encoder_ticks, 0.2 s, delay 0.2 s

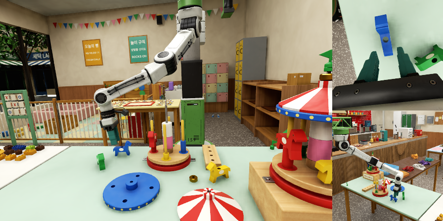R joints 16 55 87 47 -59 -77 12, 694 -377 78, -2 14 -99, 99 17 0, 40. Torso joints 608. Base. Camera 1475 7 382, -97 -15 -20, -15 99 -5
2227,2674,3040,2585,1372,1176,2187,40,608,0,0,2048

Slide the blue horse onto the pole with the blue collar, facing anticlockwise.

2285,2646,3009,2464,1376,1236,2242,0,608,0,0,2048
